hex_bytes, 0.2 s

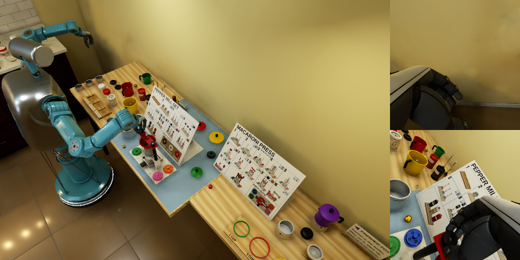R -293 971 866, 1 100 0, 30 0 95, 18, tips 11 30 124, 24 63 125, 6 63 125. L -839 994 1793, 0 100 1, -16 1 -99, 33, tips 15 -23 124, 24 -71 125, 6 -71 125. Base. Camera 1199, 0 75 67, 100 0 0

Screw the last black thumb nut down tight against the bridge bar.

8018007FF80A812A8FFBA8118027FF800800800800800800800800800800800800A90800800800800800800800800800800800800
